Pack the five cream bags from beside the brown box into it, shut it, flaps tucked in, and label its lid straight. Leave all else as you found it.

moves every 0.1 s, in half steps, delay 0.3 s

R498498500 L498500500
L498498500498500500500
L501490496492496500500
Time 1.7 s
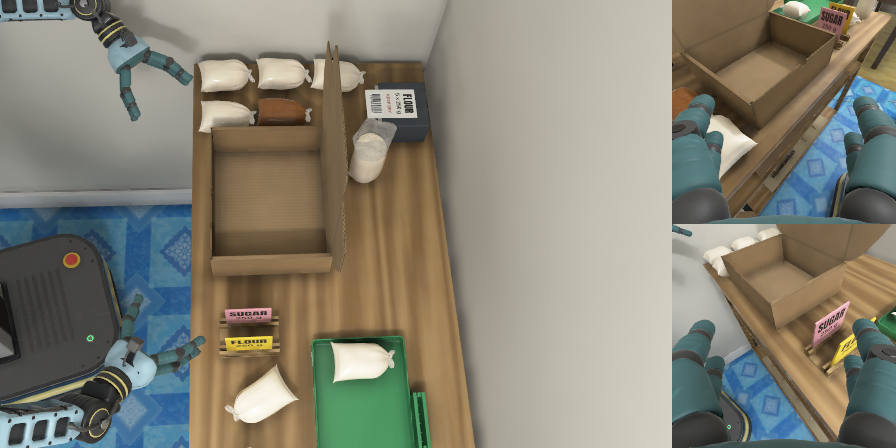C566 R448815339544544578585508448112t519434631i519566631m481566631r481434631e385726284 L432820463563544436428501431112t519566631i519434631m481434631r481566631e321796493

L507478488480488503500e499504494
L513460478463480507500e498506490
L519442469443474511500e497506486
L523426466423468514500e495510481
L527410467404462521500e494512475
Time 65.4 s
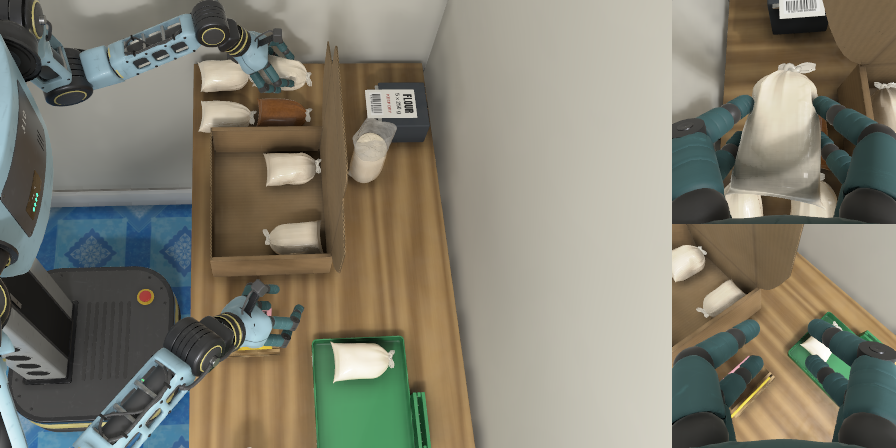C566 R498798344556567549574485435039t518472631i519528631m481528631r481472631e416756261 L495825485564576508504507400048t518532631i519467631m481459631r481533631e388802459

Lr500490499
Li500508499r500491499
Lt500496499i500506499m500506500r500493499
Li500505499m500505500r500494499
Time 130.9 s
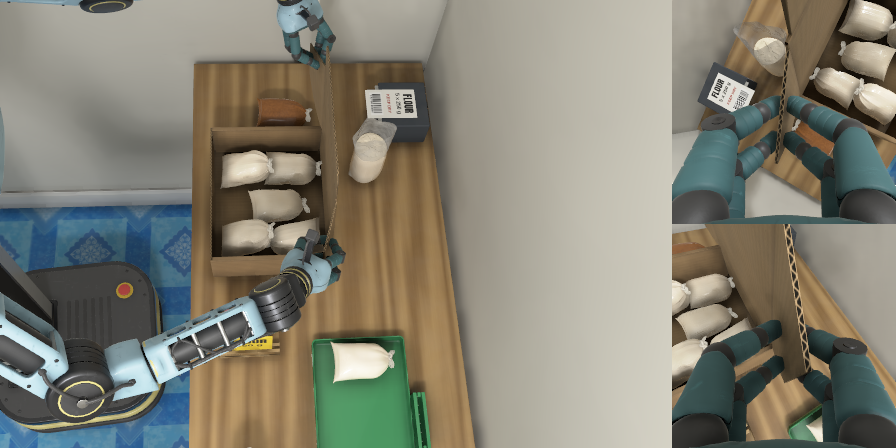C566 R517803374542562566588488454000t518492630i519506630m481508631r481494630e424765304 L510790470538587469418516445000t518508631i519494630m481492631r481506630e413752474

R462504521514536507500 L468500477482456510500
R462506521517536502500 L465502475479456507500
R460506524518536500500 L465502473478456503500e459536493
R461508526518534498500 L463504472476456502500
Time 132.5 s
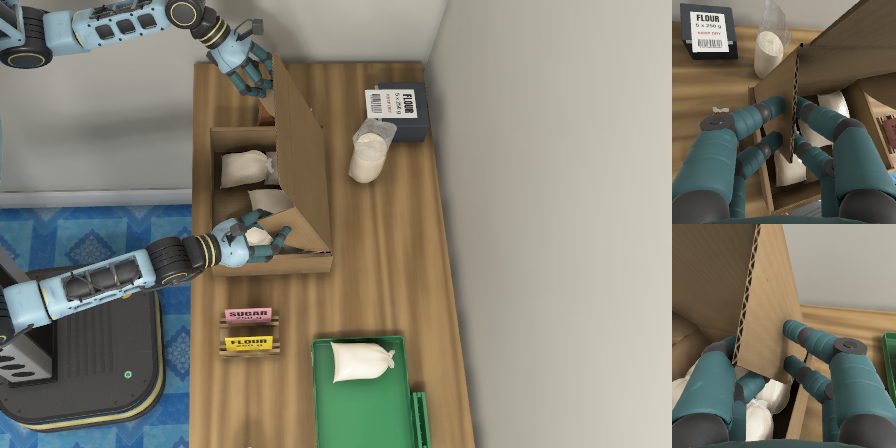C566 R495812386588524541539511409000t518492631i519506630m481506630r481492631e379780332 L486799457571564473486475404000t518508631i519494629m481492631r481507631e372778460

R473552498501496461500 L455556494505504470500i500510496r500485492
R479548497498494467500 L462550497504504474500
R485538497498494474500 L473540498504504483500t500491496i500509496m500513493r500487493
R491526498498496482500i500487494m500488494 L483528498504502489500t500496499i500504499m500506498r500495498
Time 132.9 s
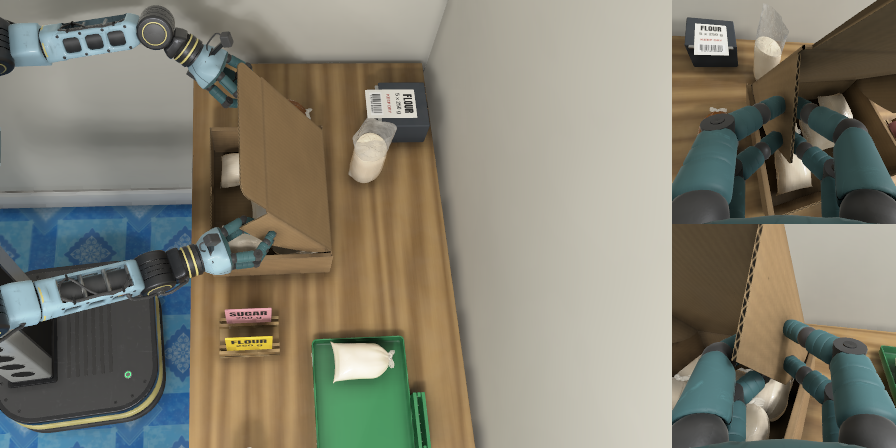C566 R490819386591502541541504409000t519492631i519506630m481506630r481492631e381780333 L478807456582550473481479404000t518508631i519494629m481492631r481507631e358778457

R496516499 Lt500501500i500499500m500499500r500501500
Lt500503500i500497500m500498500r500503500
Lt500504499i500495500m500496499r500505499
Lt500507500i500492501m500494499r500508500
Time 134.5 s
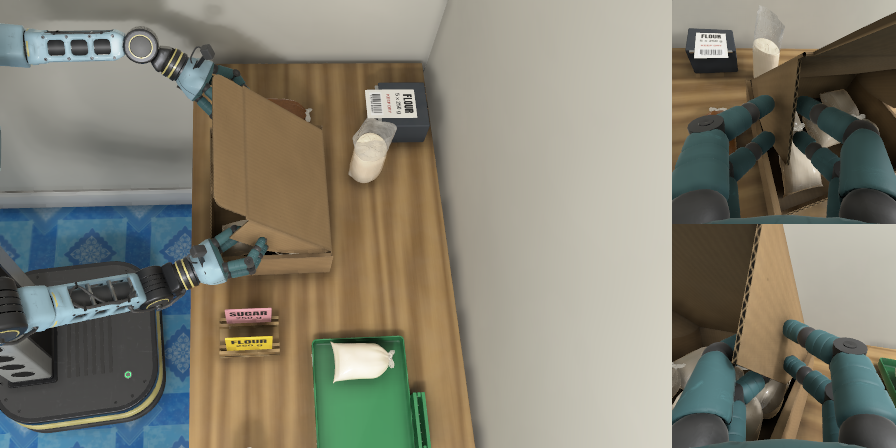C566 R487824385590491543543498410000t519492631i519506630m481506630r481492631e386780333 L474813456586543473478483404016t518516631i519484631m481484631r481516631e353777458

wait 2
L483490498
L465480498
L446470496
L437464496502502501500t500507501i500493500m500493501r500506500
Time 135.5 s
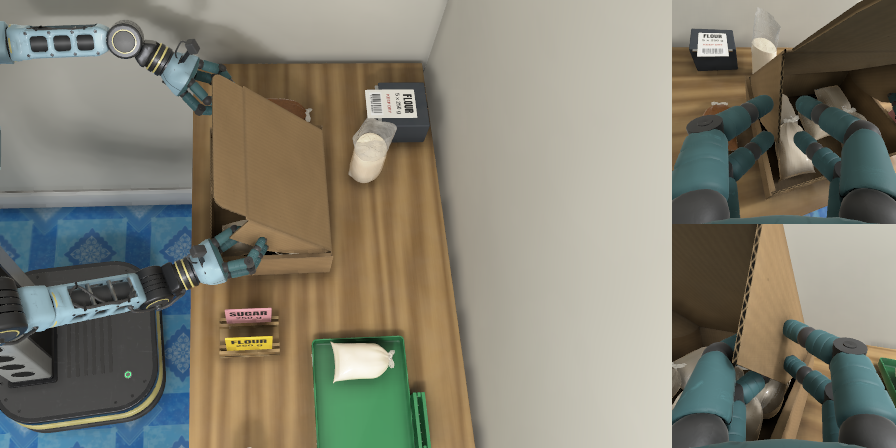C566 R487824385590491543543498410000t519492631i519506630m481506630r481492631e386780333 L465807456585544473478484404026t518522631i519479631m481479631r481521631e343774458

L459396536530530513500
L464394537532534515500t500505500i500494500m500494500r500506500
L471396525534534515500t500515500i500484500m500485500r500515500
L485402508534534515500
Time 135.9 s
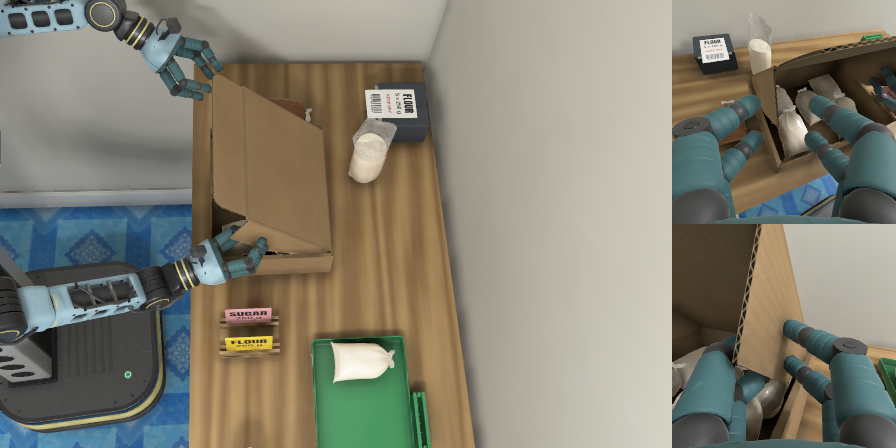C566 R487824385590491543543498410000t519492631i519506630m481506630r481492631e386780333 L456793460579553469467494406040t518528631i519473631m481472631r481528631e337768467

L510412473532534515500
Rt500513493i500489495m500489496r500518490 L534422445532534515500
L551432420532534515500
L559438410535532516500
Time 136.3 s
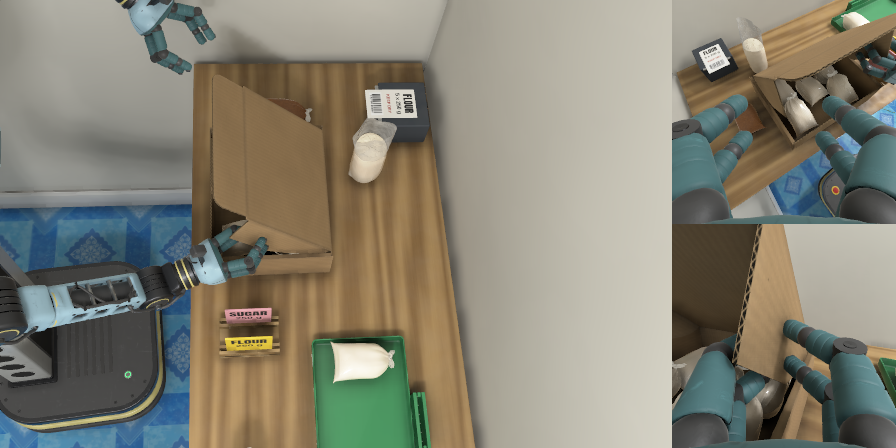C566 R487824385590491543543498410000t519492631i519506630m481506630r481492631e386780333 L453777462568565466449508414067t518542631i519459631m481459631r481541632e342762482

L560442408535532516500m500499500
L562446407534532515500
L559458412534534515500
L558472416534534515500
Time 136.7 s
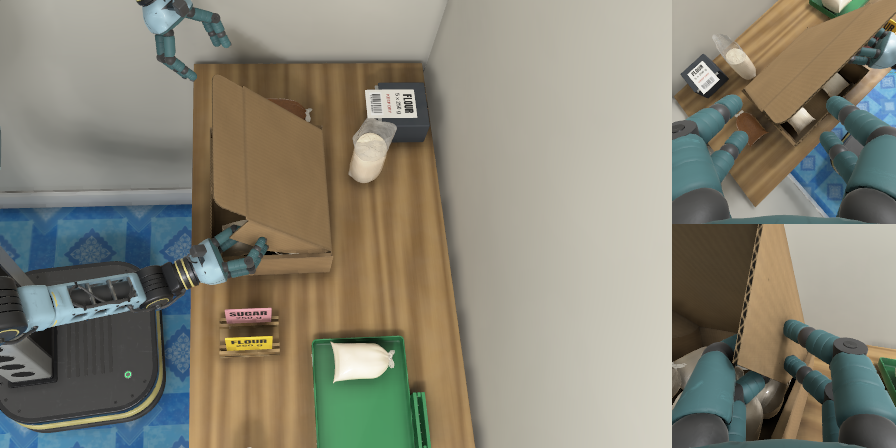C566 R487824385590491543542498410000t519492631i519506630m481506630r481492631e386780333 L462767448555577468433517428070t518543631i519457631m481458631r481543631e369756495

L552492424534534515500
L546508434532534515500
L541522441532534515500
L539530446532534513500
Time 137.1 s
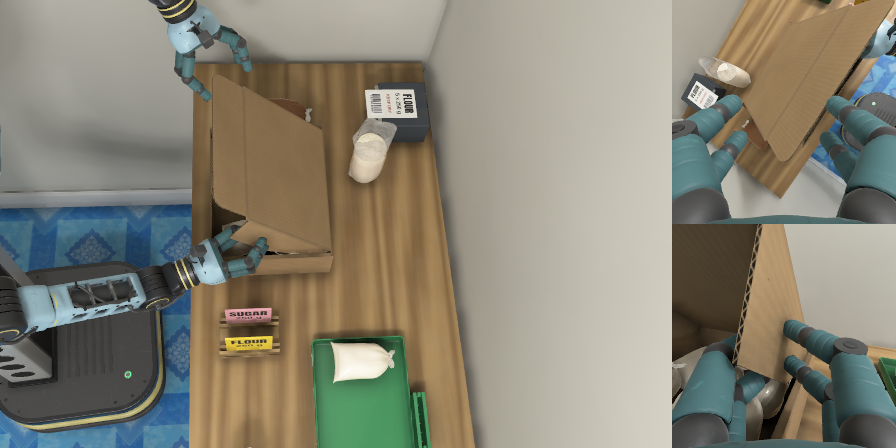C566 R487824385590491543543498410000t519492631i519506630m481506630r481492631e386780333 L471762435542587475419523446070t518543631i519457631m481457631r481543631e396753489

L537536448532534513500
L537536448532532513500
L536536450532532513500
L535532455531528511500
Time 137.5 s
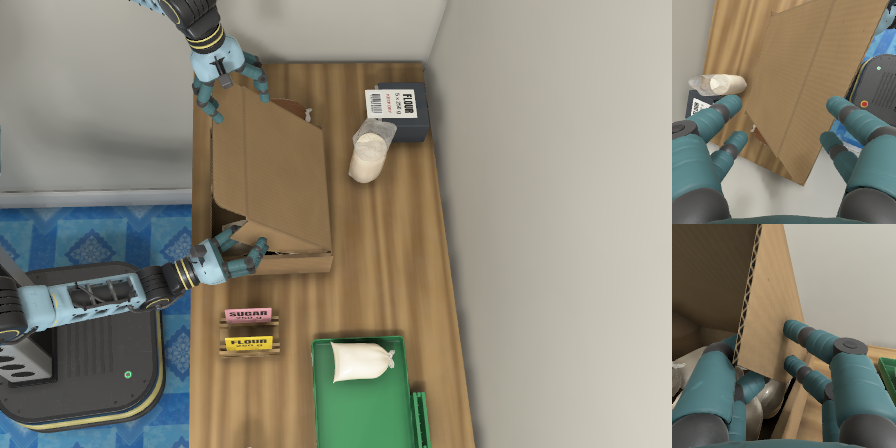C566 R487824385590491543543498410000t519492631i519506630m481506630r481492631e386780333 L478767425530594485409524467070t518543631i519457631m481457631r481543631e411749480

L528526463525524509500
L520518473518518506500
L511510485509510504500
hold
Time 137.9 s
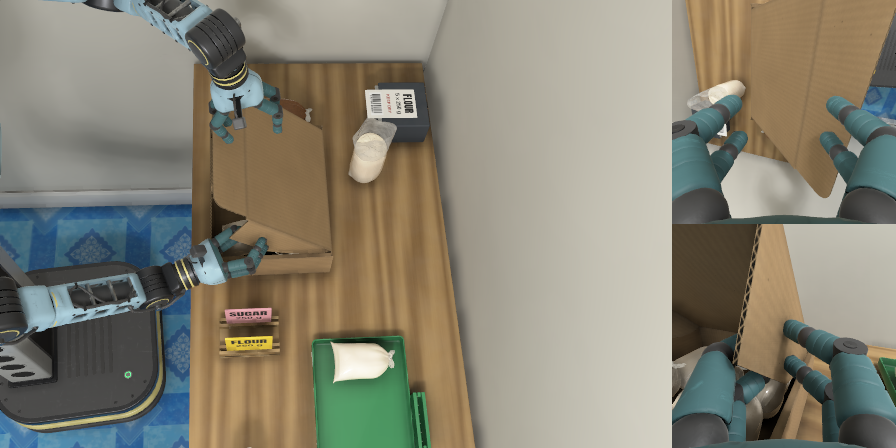C566 R487824385590491543543498410000t519492631i519506630m481506630r481492631e386780333 L484773418521598498403521487070t518543631i519457631m481457631r481543631e421745469

hold
hold
hold
L487514499
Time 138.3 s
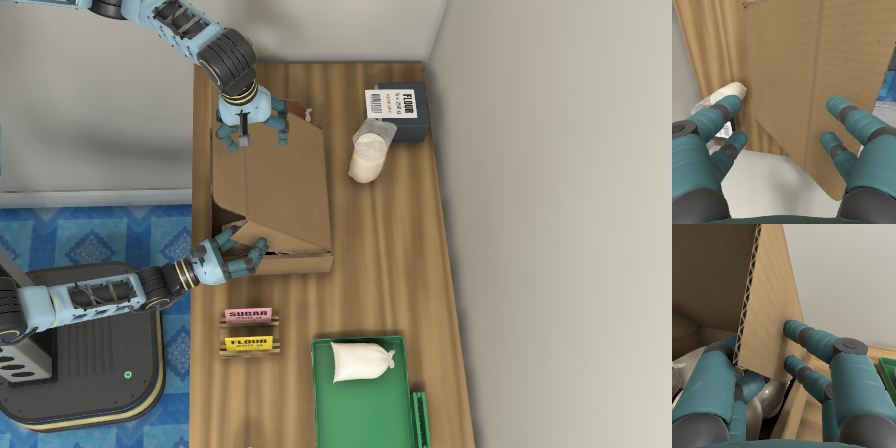C566 R487824385590491543543498410000t519492631i519506630m481506630r481492631e386780333 L485774416519598501402519493070t518543631i519457631m481457631r481543631e423744466

L473526498
Ri501490496m500490496 L460538497
L454546497
L456552496
L460556497
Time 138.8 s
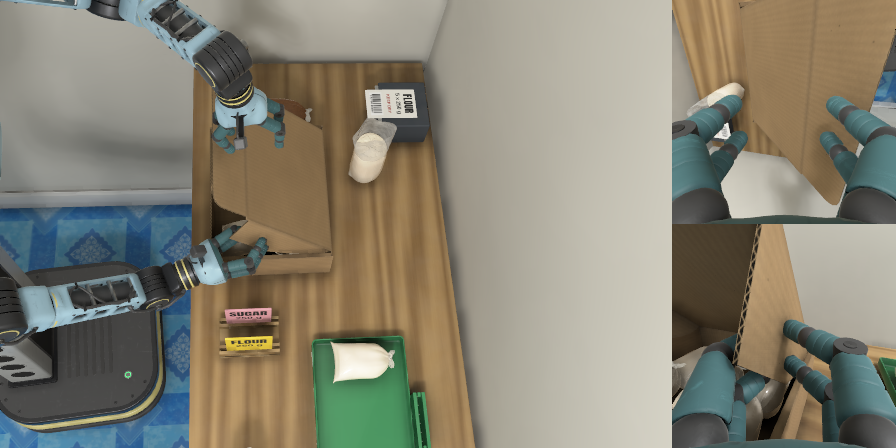C566 R487824385590491543543498410000t519492631i519506630m481507630r481492631e386780333 L482777416520598501402520492070t518543631i519457631m481457631r481543631e421746468

L469562499
L477568499
Rm501488495 L490572500r500502500
L500572502
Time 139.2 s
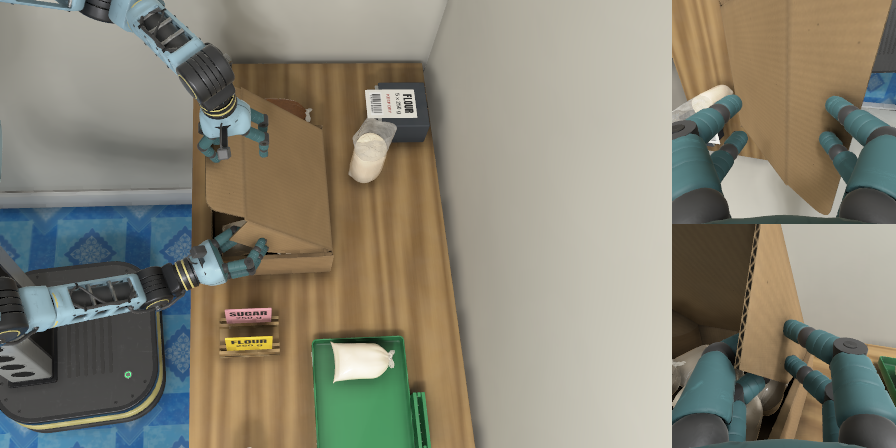C566 R487825385590492543543497410000t518492631i519506630m481507631r481493631e386780333 L476786415519598501402519492069t518542631i519457631m481457631r481542631e416751470

L515568503r500502500
L525562502
L531552503
Rt500510495i500492497m500491497r500513493 L531542503r500502500
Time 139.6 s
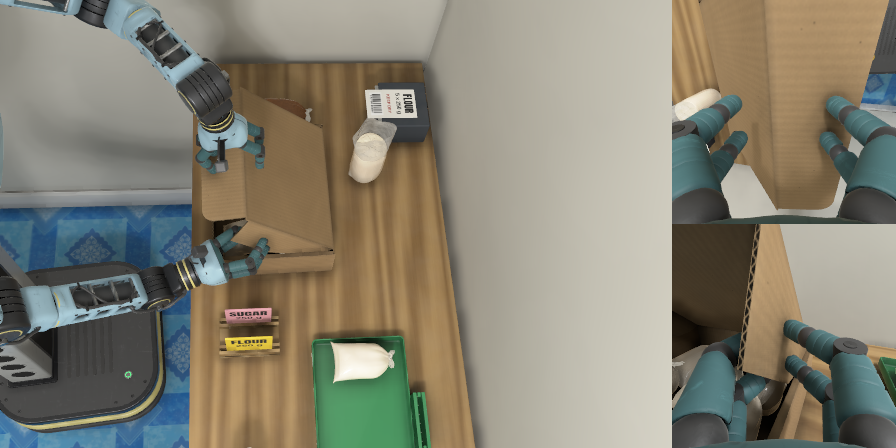C566 R488824385590491543543497410000t518492631i519506630m481507631r481493631e386780333 L476797415518598501402518492070t518543631i519457631m481457631r481542631e413755470

Rt500503498i500497499m500497499r500505498 L523526503
Rt500499500i500501500m500501500r500499500 L513514503
Rt500497500i500503500m500503500r500497500
Rt500495500i500505500m500505500r500495500 L502504501t501499501r500499501
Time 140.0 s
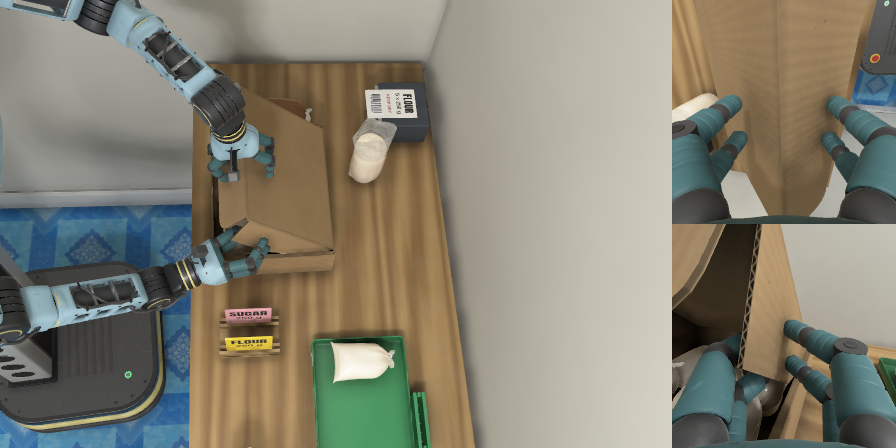C566 R488824385590491543543497410000t518492631i519507630m481508631r481493631e386780333 L481804415518598501402518492071t518544631i519457631m481457631r481545631e414755467

Rt500494500i500506500m500506500r500494500 Lr500498501
Rt500496500i500506500m500506500
Ri500504500m500503500 Lt500498500i500502500m500501500
Rm500501500 Lt500494500i500508500m500508500r500491500
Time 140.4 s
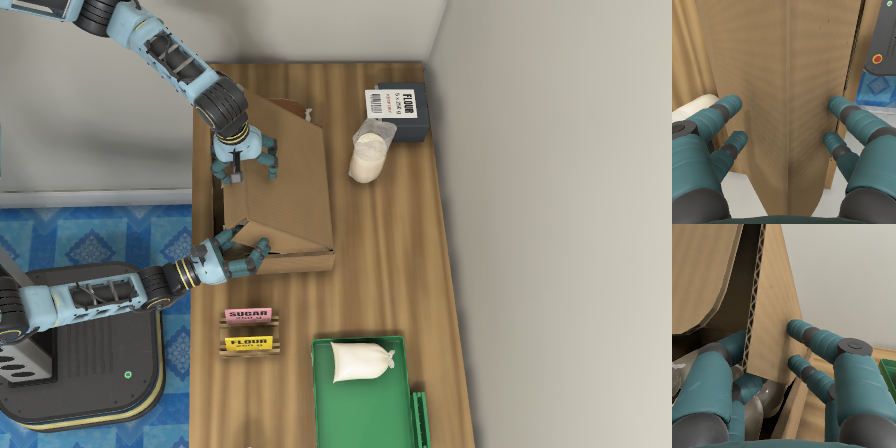C566 R487823385590491543543497410008t518487631i519512631m481513631r481488631e386780333 L481805416519598501402519492072t519545631i519457631m481457631r481546631e414755466

Li500509500m500509500r500490500
Lt500493500i500508500m500508500r500490500
Lt500493499i500507499m500507499r500489499
Lt500492499i500507499m500507499r500489499
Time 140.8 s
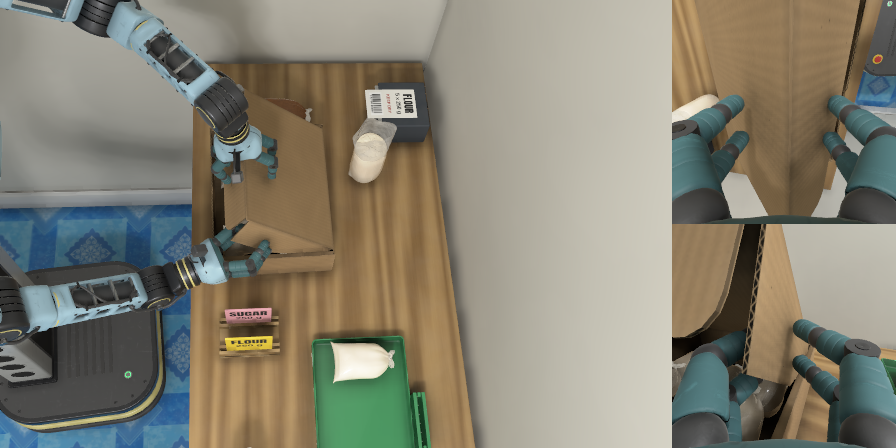C566 R488824385590491543543497410014t518485631i519515631m481516631r481485631e386780333 L481805416519598501402519492064t519542631i519462631m481462631r481543631e414755466

Lt500494500i500505499m500505499r500491500
Lt500497500i500502500m500502500r500494500
Lt500498500i500501500m500501500r500497500
Lt500499500i500499500m500499500
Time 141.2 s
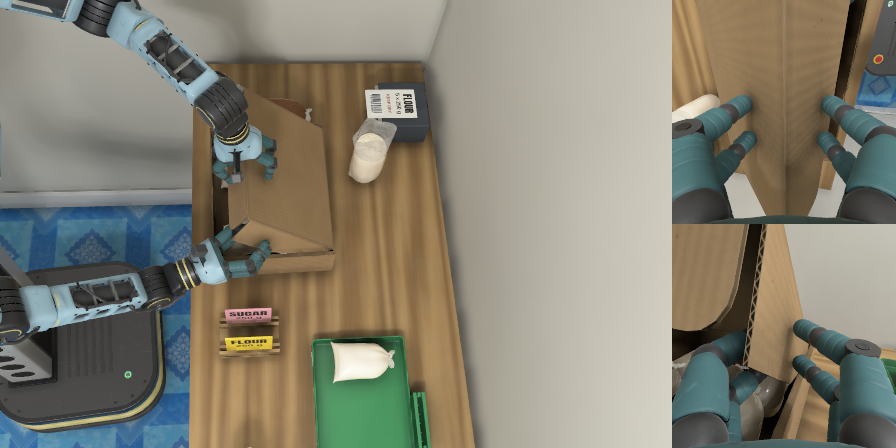C566 R488824385590491543543497410014t518485631i519515631m481516631r481485631e386780333 L481805416519598501402519492055t519538631i519466631m481467631r481539631e414755466

R496500499 Li500499500m500499500r500498500
R481500498 Lt500499500i500499500m500499500r500498500
R462500495 Lm500499500r500499500
R445502493 Li500499500
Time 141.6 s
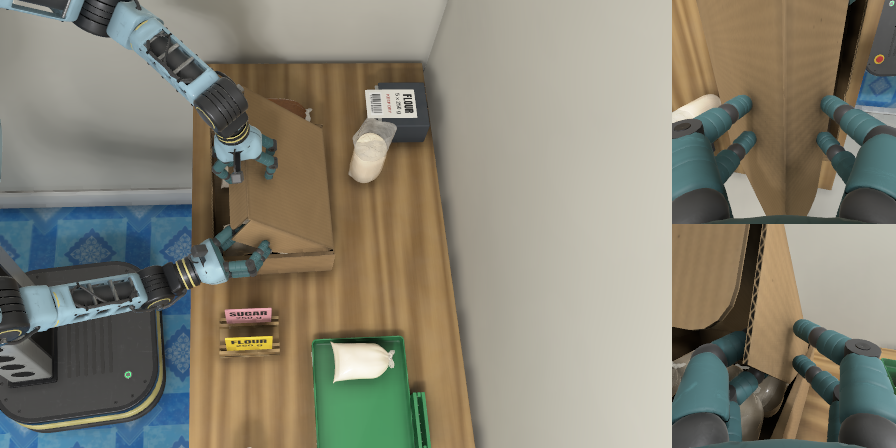C566 R487824385590491543543497410014t518485631i519515631m481516631r481485631e386780333 L481805416519598501402519492057t519538631i519465631m481466631r481539631e414755466

R434502491500498500500 Lt500499500
R431500487 Lm500499500
R434498481e442494483
R445492458e443492468
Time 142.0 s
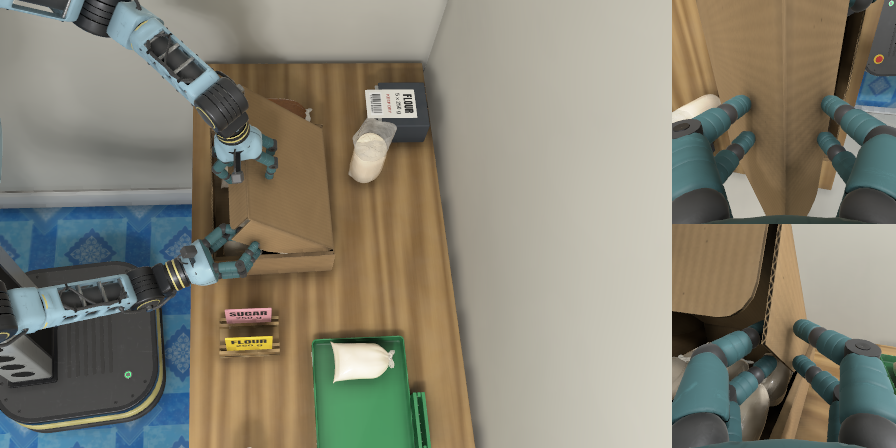C566 R480824384590492543543497410014t518485631i519515631m481516631r481485631e380780332 L481805416519598501402519492058t519538631i519464631m481465631r481540631e414755466

R456484428e447490449
R470476400e452486427
R479472386e458482419 L500502500
R484474397e469482429 L494512499502500491500
